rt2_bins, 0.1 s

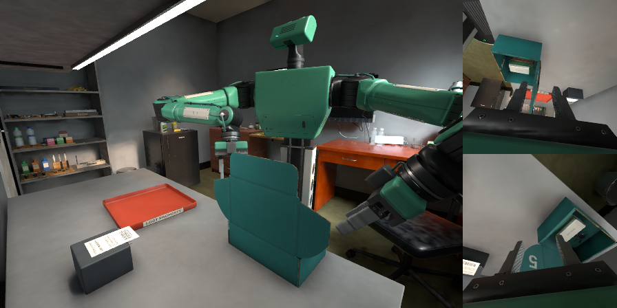R 500 -85 183, 26 17 -95, -51 86 1, 58. L 691 270 216, -16 -63 -76, 97 -25 0, 44. Base. Camera 1099 256 429, -84 -48 -23, -49 87 -2

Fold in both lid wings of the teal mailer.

0 137 122 133 136 120 151 137 128 128 128 128 128 128 152 128 128 128
